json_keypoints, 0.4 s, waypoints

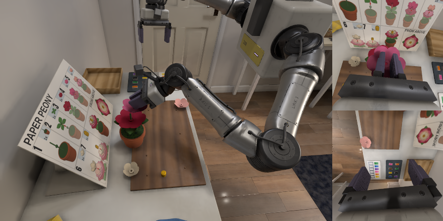R 533 49 1156, 4 19 -98, 97 22 8, 94. L 608 286 1034, 82 -3 -57, -3 -100 0, 16. Camera 559 772 1441, -9 -73 -68, -100 8 4
{"right": {"points": [528.5, 26.2, 1273.8, 477.9, 37.0, 1151.4, 588.7, 61.9, 1160.9]}, "left": {"points": [509.5, 289.4, 1101.9, 607.4, 268.3, 1033.5, 608.7, 304.0, 1033.6]}}

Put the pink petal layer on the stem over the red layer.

{"right": {"points": [528.2, 26.2, 1273.7, 477.5, 37.0, 1151.4, 588.4, 62.0, 1160.8]}, "left": {"points": [528.2, 297.7, 1090.7, 626.3, 279.1, 1022.6, 627.5, 309.1, 1022.7]}}
